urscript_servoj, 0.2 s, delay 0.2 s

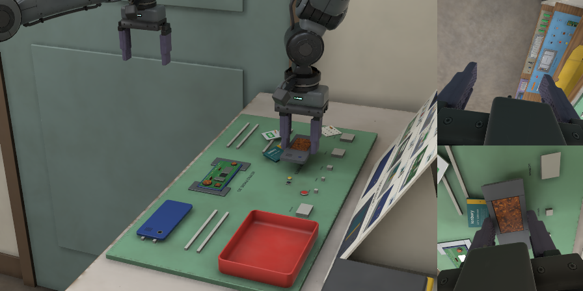R joints 41 76 -90 107 -45 -23 111, 271 -420 51, 0 0 -100, 0 -100 0, 49. L joints 14 -7 -27 86 -2 -101 30, 463 17 126, 0 0 -100, 0 -100 0, 94. Torso joints 622. Base. Camera -965 -754 661, 83 34 -43, 37 -93 -2
servoj([0.7077, 1.3209, -1.5683, 1.8598, -0.7888, -0.4003, 1.9391]) # right
rq_move(122) # right
servoj([0.2374, -0.1306, -0.4725, 1.4923, -0.0305, -1.7622, 0.5188]) # left
rq_move(0) # left
set_torso([0.622])
set_base([0.000, 0.000, 0.0000])

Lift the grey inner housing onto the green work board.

servoj([0.8009, 1.2798, -1.5789, 1.6151, -0.8182, -0.2384, 1.8202]) # right
rq_move(149) # right
servoj([0.2361, -0.1299, -0.4724, 1.4927, -0.0306, -1.7622, 0.5186]) # left
